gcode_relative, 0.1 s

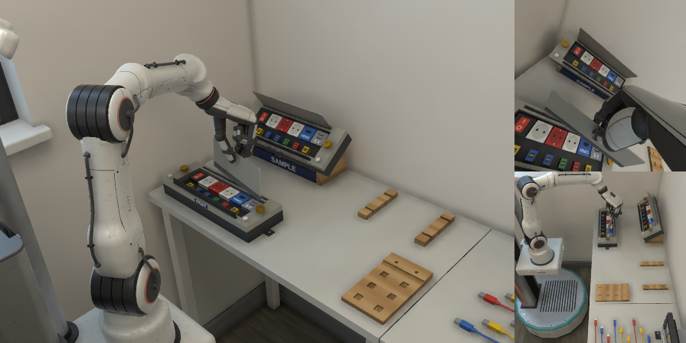R 560 216 166, -11 -8 -99, 98 -20 -9, 0, tips 22 57 176, 33 77 178, 8 75 178, -14 60 80, -31 59 73. Base. Camera -303 -835 929, 57 64 -52, 71 -70 -8

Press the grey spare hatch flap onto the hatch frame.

G91 G1 X4.0 Y9.1 Z0.0 A0.0 B0.2 C2.5 S0.0
